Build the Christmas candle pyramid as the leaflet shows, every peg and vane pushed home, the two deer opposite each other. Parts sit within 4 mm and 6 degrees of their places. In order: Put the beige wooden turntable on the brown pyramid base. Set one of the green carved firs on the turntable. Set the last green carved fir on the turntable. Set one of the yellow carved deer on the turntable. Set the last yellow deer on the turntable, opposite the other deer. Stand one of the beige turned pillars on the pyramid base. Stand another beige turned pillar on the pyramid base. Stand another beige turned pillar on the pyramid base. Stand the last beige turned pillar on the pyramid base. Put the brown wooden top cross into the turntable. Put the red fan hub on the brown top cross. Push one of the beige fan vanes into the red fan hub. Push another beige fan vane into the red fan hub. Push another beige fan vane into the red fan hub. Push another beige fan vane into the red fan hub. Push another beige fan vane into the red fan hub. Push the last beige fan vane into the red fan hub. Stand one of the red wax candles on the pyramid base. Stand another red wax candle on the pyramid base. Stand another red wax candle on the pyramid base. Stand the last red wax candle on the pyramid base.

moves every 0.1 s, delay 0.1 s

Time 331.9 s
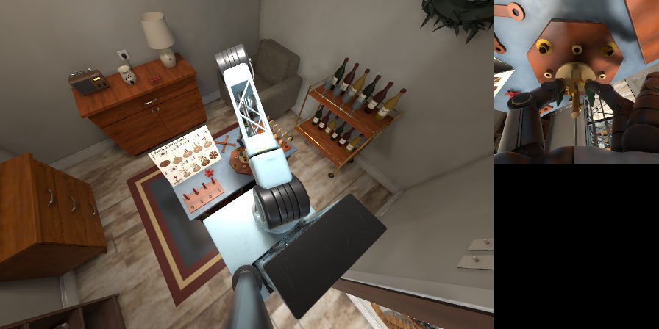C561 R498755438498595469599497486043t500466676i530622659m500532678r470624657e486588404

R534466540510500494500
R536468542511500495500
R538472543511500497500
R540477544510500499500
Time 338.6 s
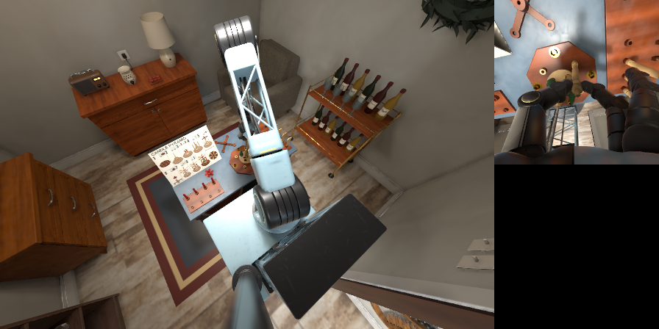C561 R499742444504600502593496538011t500482675i530594677m500516677r470594676e490567396

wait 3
Rt500513495m500480492
Rt500501500m500499500
Rt500499500m500501500
hold
Rt500499499m500500499
Rt500499500i500502499r500502499
Rt500497500m500502500
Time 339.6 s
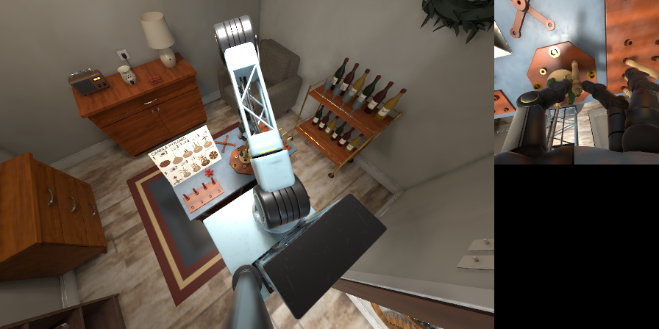C561 R499742444504600502593496538016t500480675i530595677m500519677r470594676e490567396

Rt500497500
Rm500502500
Rt500498500i500510495r500510495
Ri500517490m500502501r500515492
Rt500498501i500522486r500521487
hold
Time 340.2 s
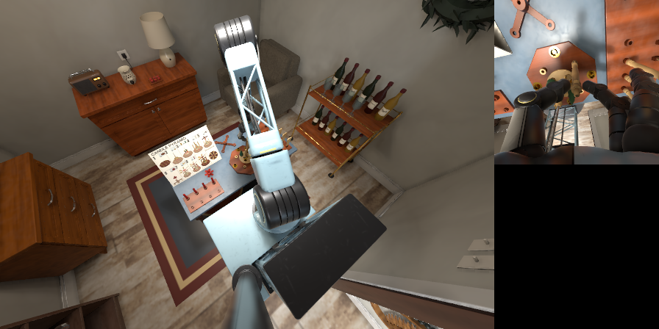C561 R499742444504600502593496538021t500477675i530604672m500521677r470603672e490567396

Ri500513491r500511492
Ri500507494r500507495
R500494500t500496500i500505496m500504500
R500484500t500493500m500507500r500504497
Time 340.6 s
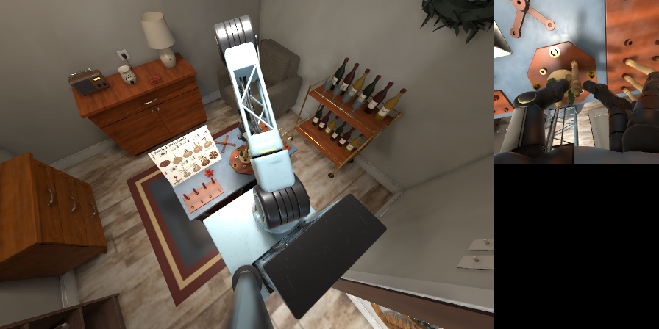C561 R499742444504600502593496538024t500475676i530623659m500523678r470619661e490567396

R503473502t500492500i500504496m500507500r500503497
R509464507i500503497m500505500
R522467515t500497500
R538479523500500501500i500504497
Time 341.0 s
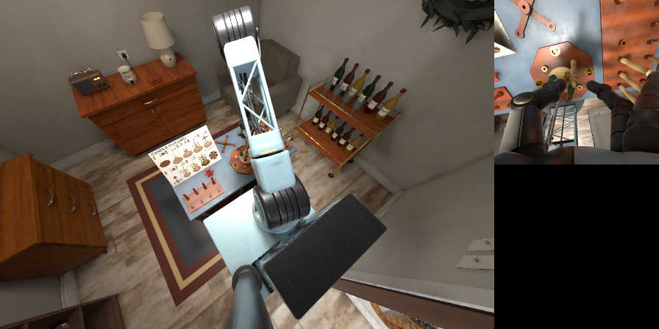C561 R500732445504600502593496538037t500468676i530622659m500529678r470623657e491560392

R552494527
R560503529i500502498
R560507527499501500500
R559507526
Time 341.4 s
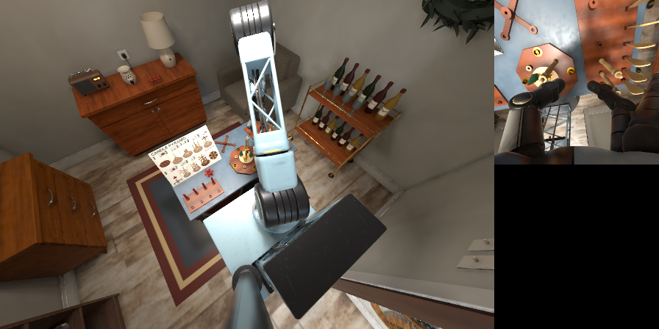C561 R519727456503600502593497538039t500467676i530625656m500530678r470624657e504559395

R550508522
R537511515
R520511508
hold
